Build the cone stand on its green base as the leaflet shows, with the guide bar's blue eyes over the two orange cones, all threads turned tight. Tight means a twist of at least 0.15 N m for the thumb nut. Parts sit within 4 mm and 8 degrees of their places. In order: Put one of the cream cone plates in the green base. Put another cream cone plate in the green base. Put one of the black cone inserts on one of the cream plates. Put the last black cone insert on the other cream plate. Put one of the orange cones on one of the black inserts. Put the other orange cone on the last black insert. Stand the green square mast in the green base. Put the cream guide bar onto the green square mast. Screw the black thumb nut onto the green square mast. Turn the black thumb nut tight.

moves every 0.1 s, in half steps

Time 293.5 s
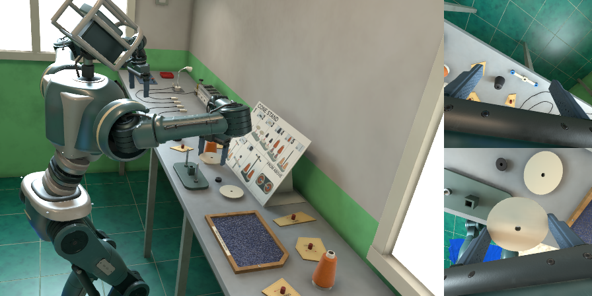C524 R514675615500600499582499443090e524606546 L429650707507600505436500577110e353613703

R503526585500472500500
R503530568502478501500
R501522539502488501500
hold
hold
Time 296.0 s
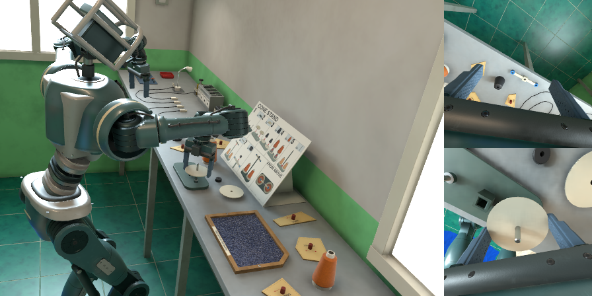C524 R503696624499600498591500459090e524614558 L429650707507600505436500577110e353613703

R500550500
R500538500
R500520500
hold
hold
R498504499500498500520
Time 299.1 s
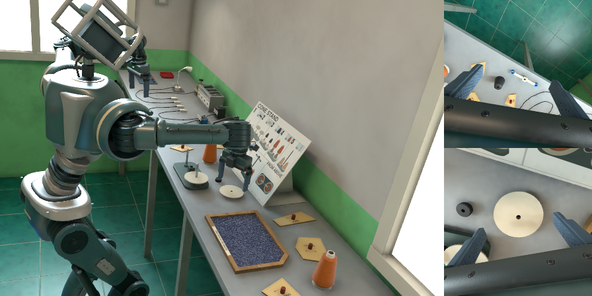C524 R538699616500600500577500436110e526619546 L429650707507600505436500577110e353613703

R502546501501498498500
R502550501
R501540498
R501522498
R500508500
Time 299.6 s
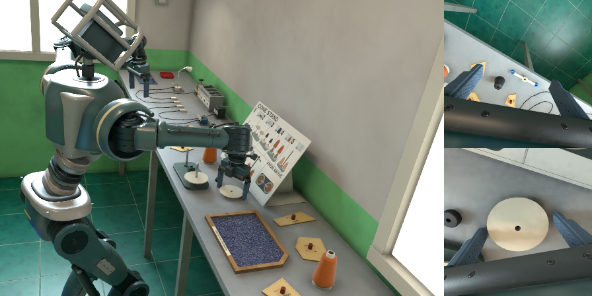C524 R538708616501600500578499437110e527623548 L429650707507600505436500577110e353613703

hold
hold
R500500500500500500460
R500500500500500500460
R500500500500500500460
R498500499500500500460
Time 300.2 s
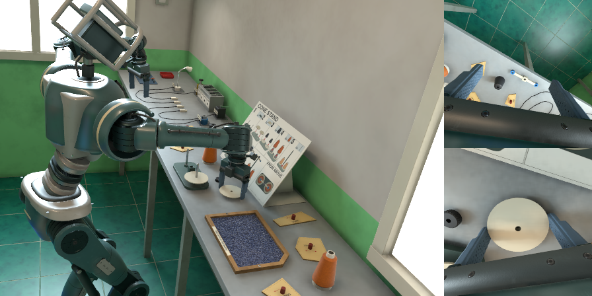C524 R538708616501600500578499437094e526624548 L429650707507600505436500577110e353613703

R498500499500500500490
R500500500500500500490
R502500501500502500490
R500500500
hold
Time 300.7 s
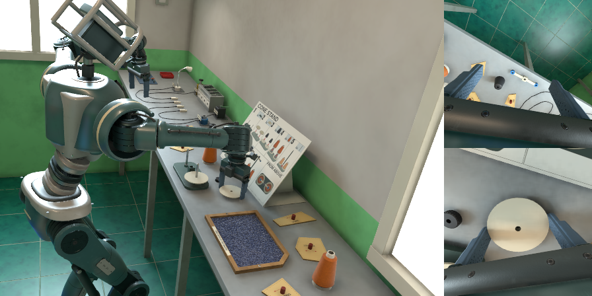C524 R538708616501600500577499436093e527624548 L429650707507600505436500577110e353613703

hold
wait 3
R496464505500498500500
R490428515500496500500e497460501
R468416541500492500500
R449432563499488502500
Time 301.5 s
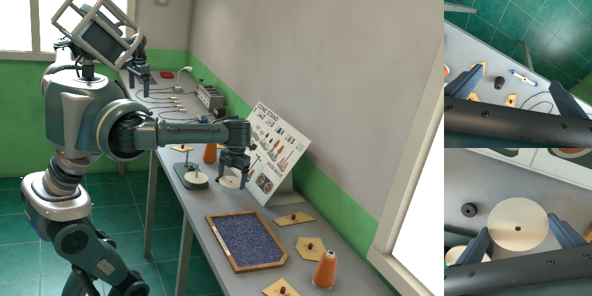C524 R535697619501600500579500439094e526618549 L429650707507600505436500577110e353613703

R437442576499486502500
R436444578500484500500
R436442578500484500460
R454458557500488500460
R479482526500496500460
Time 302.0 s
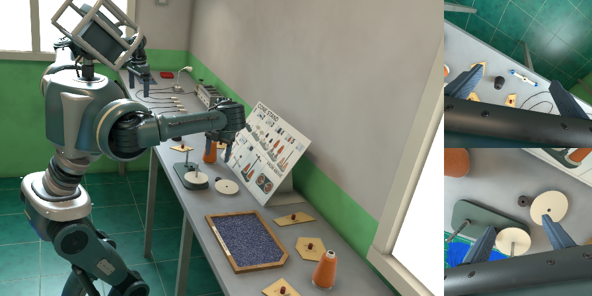C524 R520683638500600500586500449072e522612565 L429650707507600505436500577110e353613703

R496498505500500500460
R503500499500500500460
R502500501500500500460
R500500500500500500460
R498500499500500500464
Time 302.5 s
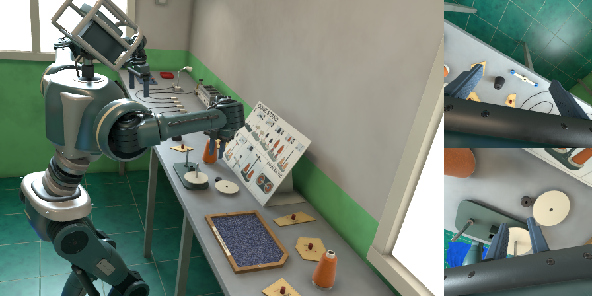C524 R519682639500600500586500450027e522612566 L429650707507600505436500577110e353613703

hold
hold
hold
R519522480500496500540
R538546459500492500540
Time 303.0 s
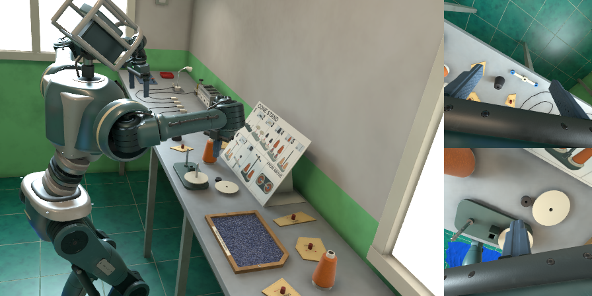C524 R520683638501600500587499450001e522613565 L429650707507600505436500577110e353613703

R550564445500490500540
R553564444502490501540
R549558448502490501540
R539548457500492500540
R523528475500494500540
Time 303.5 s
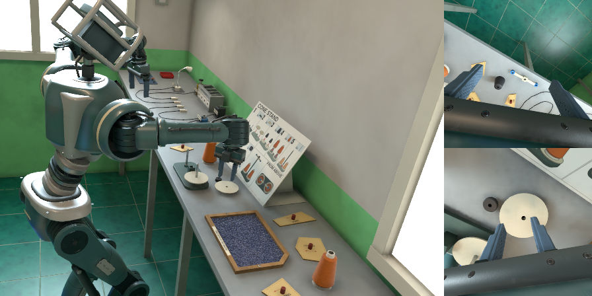C524 R533699624500600500591500458046e526621553 L429650707507600505436500577110e353613703

R507510492500498500540
R502500501500500500540
R500500500500500500540
R500500500500500500537
hold
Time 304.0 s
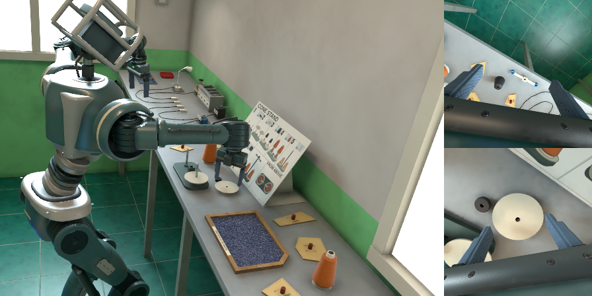C524 R534700623500600500591500459091e526621553 L429650707507600505436500577110e353613703

hold
hold
R498520499
R497540497
R499544497498502499500
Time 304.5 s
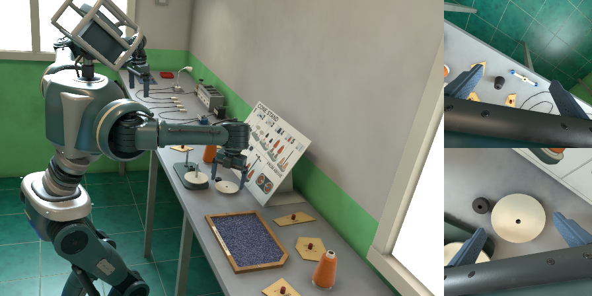C524 R533704623500600500591500459110e526623553 L429650707507600505436500577110e353613703

R500532500
R499518502500500500500
R500506500
hold
hold
hold
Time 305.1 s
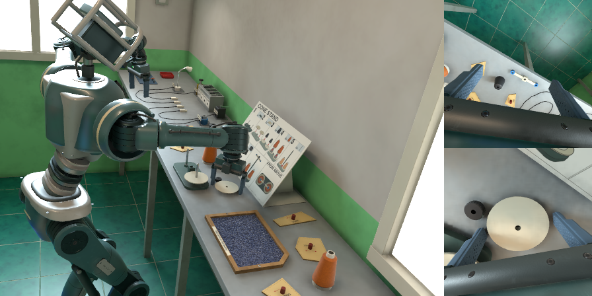C524 R533708623500600500591500459110e526626554 L429650707507600505436500577110e353613703

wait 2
R501500503
hold
R500500500
hold
R500500500500500500460
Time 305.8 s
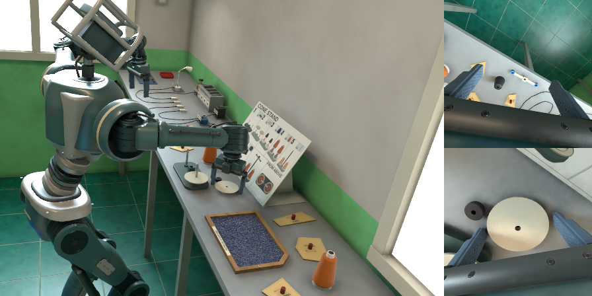C524 R534708623500600500591500458110e526626554 L429650707507600505436500577110e353613703

R500500500500500500460
R500500500500500500460
R500500500500500500460
R500500500500500500490
R500500500500500500490
R500500500500500500490
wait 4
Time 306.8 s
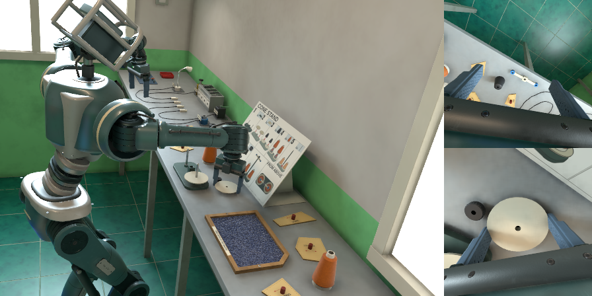C524 R534708623500600500591500458090e526626554 L429650707507600505436500577110e353613703

R499462502e500474496
R496422505e499452491
R488394514
R480394524
R470400538
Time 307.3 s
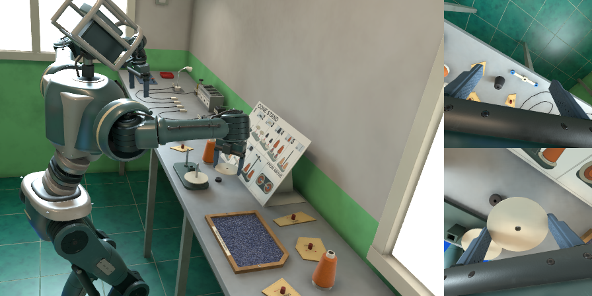C524 R531687627500600500591500459090e525616554 L429650707507600505436500577110e353613703

R459410548
R444434564
R433462576499498502500
R428490583e470494587
R428508583e464498585
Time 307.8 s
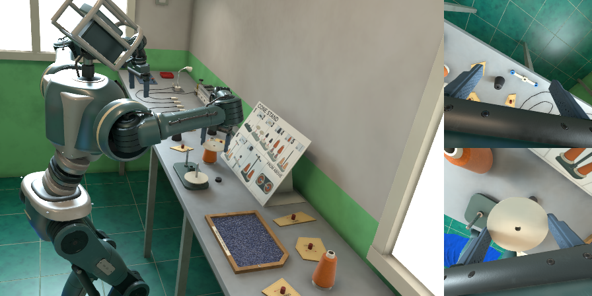C524 R516675643499600499591500459090e520610569 L429650707507600505436500577110e353613703

R439522572
R451528558
R472522532
R489508511
hold
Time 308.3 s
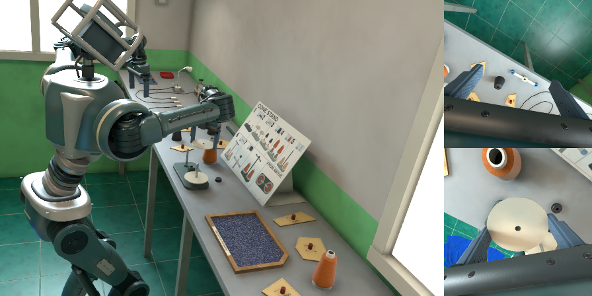C524 R506680655499600500591500459090e514612582 L429650707507600505436500577110e353613703

hold
R477500497
R453500494498500499500
R440500493
R443500492
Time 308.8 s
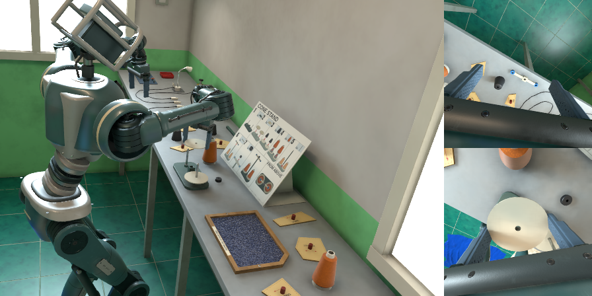C524 R499680654500600499591500459090e513611583 L429650707507600505436500577110e353613703

R455506493
R472510495
R484516498
R492518499
R498520499
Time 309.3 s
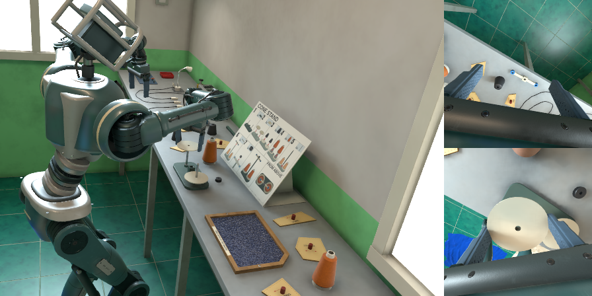C524 R491683653500600499591500459090e513612584 L429650707507600505436500577110e353613703

R500518500
R500512500
hold
hold
hold
R500524500
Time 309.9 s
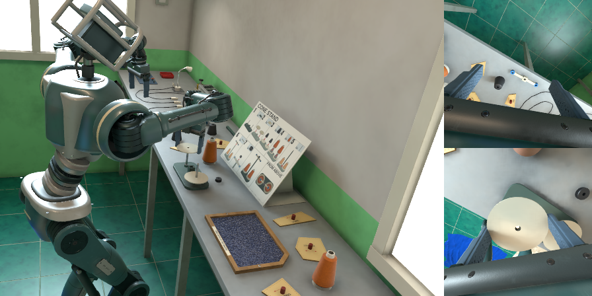C524 R491685653500600499591500459090e513613584 L429650707507600505436500577110e353613703

R500550500
R500564500
R500560500
R500550500
R500538500
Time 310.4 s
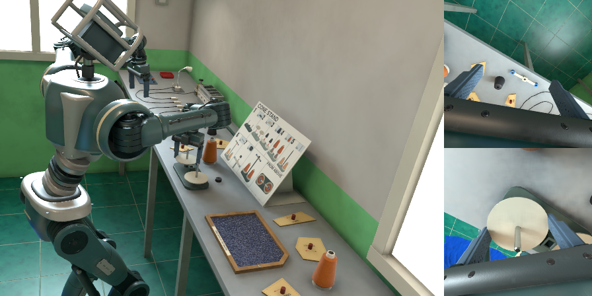C524 R491698653500600499591500459090e512621586 L429650707507600505436500577110e353613703

R500520500
hold
hold
R501502498500500500520
hold
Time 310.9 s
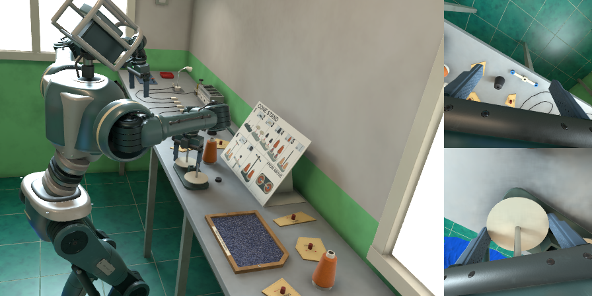C524 R491702653500600499591500459097e512622587 L429650707507600505436500577110e353613703

hold
hold
hold
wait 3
R500466500e499472497
R500432500e500456494
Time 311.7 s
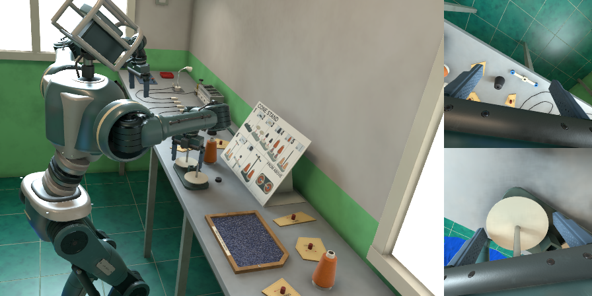C524 R491702653500600499591500459110e512620586 L429650707507600505436500577110e353613703

R499408502
R503406497500500500462
R517412483
R531422465
R543432451
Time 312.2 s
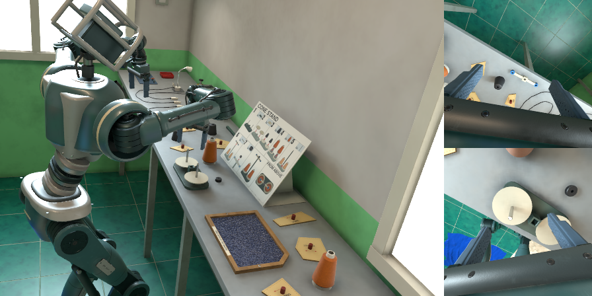C524 R493679651500600499591500459094e515608579 L429650707507600505436500577110e353613703

R548438444
R544450449
R534460458e512476453
R520476476
hold
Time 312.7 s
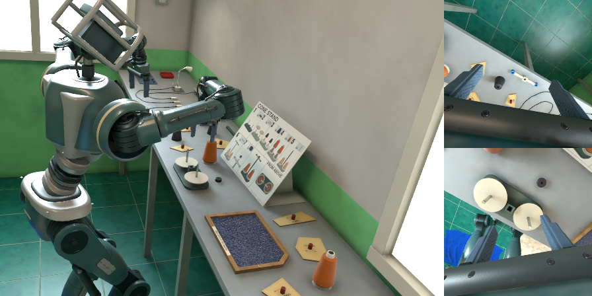C524 R504665638500600500591500459072e519602566 L429650707507600505436500577110e353613703

hold
hold
hold
hold
B501501501
B503504503
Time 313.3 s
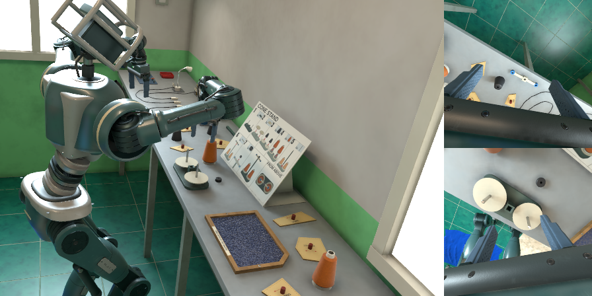C524 R504665638500600499591500459072e519602566 L429650707507600505436500577110e353613703

R500500500 B507509506
B511514510
B515518514
B519522517
B522526519
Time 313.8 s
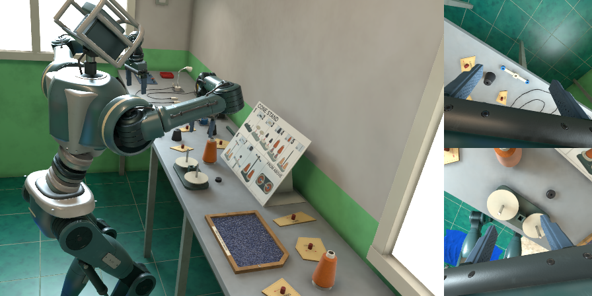C524 R501665652500600499593500463072e519602580 L424650718506600506433500574110e348613710

B524530522
B526533525
B529536527
B531538528
B532539529
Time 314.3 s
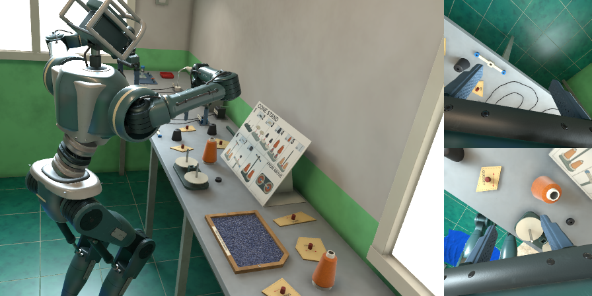C524 R495665679500600499596500471072e518602613 L412650739506600506427500569110e335613727

B532540530
B532540530
B532540530
B531539529
B530538528
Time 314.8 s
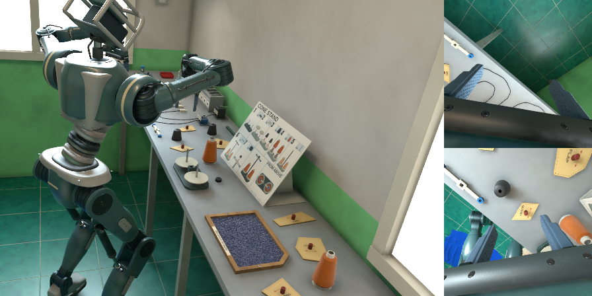C524 R482665715500600499598500481072e512602652 L393650766505600506420500560110e318613746

B529536527
B527533524
B524530522
B521527520
B518522517
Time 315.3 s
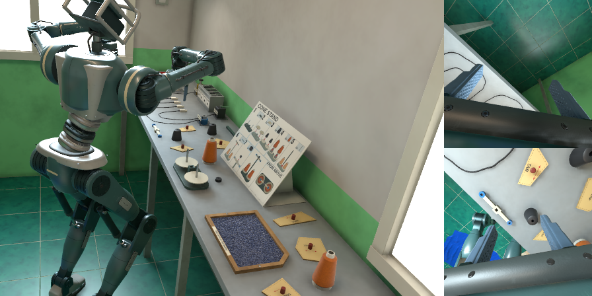C524 R467665746500600499600500491072e504602683 L374650788505600507415500552110e303613759

B516518514
B512514511
B508509507
B504505503
hold
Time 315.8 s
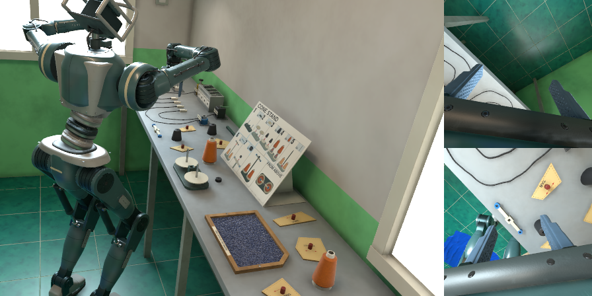C524 R461665757500600499600500494072e500602695 L366650795505600507413500549110e297613764

hold
hold
hold
R539504500500508500500
R581508502500514500500
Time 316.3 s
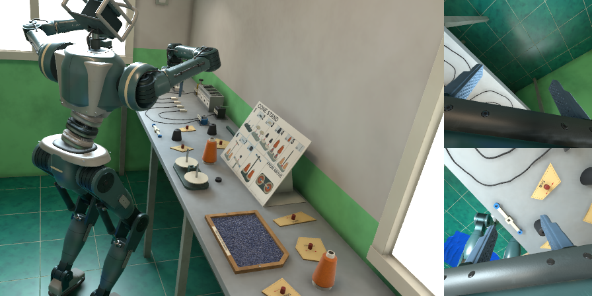C524 R463665757500600499600500492072e501602694 L366650795504600507413500549110e297613764

R609512503500520500500
R613514504500522500500
R613512504501522498500
R617512504501522498500e519512473
R617512504500522500500e515512478
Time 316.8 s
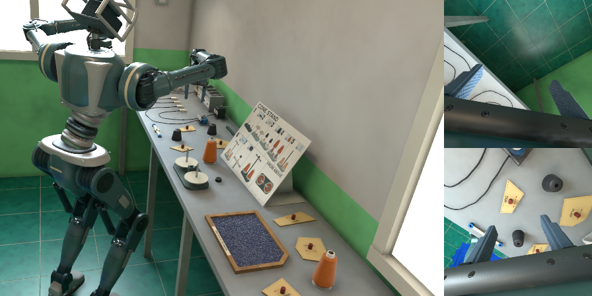C524 R489668758500600499597500476072e509607685 L366650795504600507413500549110e297613764

R613512502502520501500e512512486
R601510502501518498500e507512492
R585510502501516498500
R549506502
R516502502
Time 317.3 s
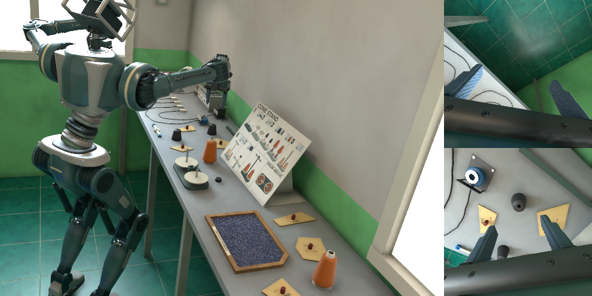C524 R515671758499600500592500460072e510610684 L367650795504600507413500549110e297613764

hold
hold
R500500500
hold
R500514500500502500500
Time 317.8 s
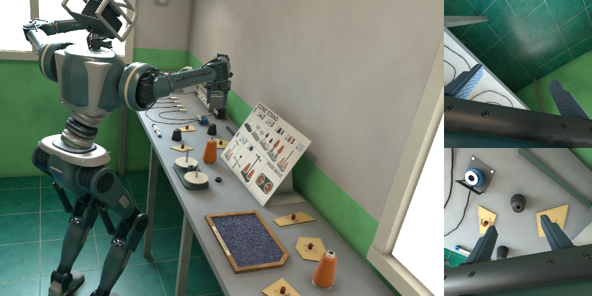C524 R516671758500600500592500460072e510610684 L367650795504600507413500549110e297613764

R499542497
R499564497
R500570496
R499570497
R499570497
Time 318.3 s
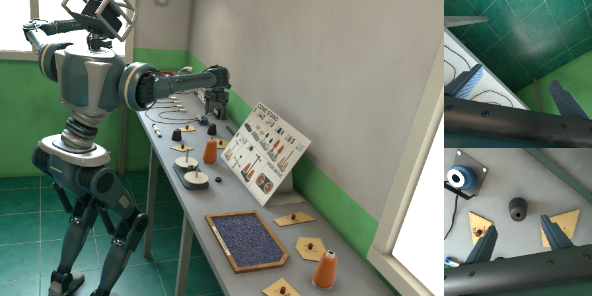C524 R516687757500600500591500459072e511617684 L366650795504600507413500549110e297613764

R501570498
R501570498
R498564499
R498554499
R500538500
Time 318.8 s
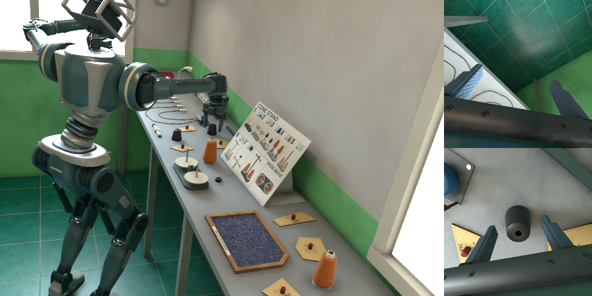C524 R516703757500600500591500459072e511625686 L367650795504600507413500549110e297613764

R500518500
hold
hold
hold
R500498500500500500460
R500500500500500500460
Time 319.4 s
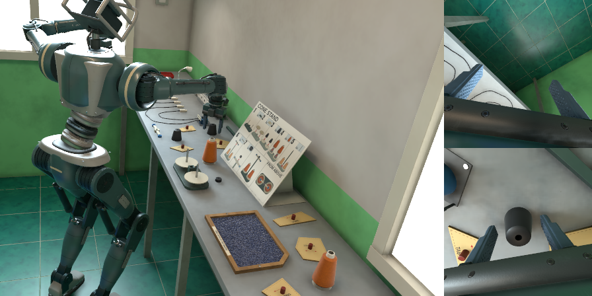C524 R516705757500600500591500459072e511627687 L367650795504600507413500549110e297613764

R500500500500500500460
R500500500500500500460
R500500500500500500460
R500500500500500500460
R500500500500500500490
R500500500500500500490
R500500500500500500490
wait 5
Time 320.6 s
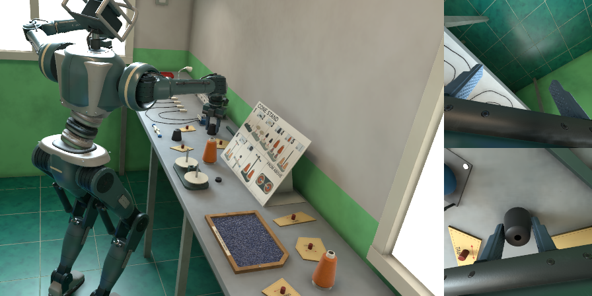C524 R516705757500600500591500459043e511627687 L367650795504600507413500549110e297613764

R501466498e502476494
R498432495
R489412478
R477416461
R474414451
